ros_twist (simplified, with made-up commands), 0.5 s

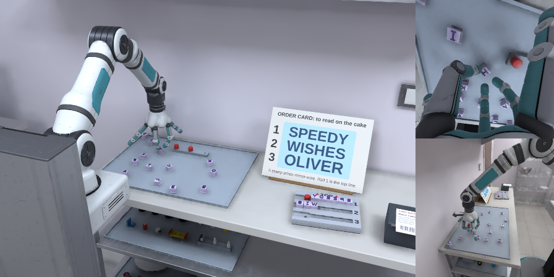R 672 70 50, 0 0 -100, -64 -77 0, 32, tips 0 -24 146, 113 -36 130, 14 20 146, -14 19 146, -113 -37 129. Base. Camera -716 -707 860, 83 34 -45, 37 -93 -2

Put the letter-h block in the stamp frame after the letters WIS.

twist: {linear: {x: 0.000, y: -0.002, z: -0.003}, angular: {x: 0.00, y: 0.00, z: 0.00}}
gripper: {position: 0.031}
thumb: {thumb_x: 0.000, thumb_y: 0.000, thumb_z: 0.000}
index: {index_x: 0.000, index_y: 0.000, index_z: 0.000}
middle: {middle_x: 0.000, middle_y: 0.000, middle_z: 0.000}
ring: {ring_x: 0.000, ring_y: 0.000, ring_z: 0.000}
little: {little_x: 0.000, little_y: 0.000, little_z: 0.000}
cmd_vel: {linear: {x: 0.000, y: 0.000}, angular: {z: 0.000}}
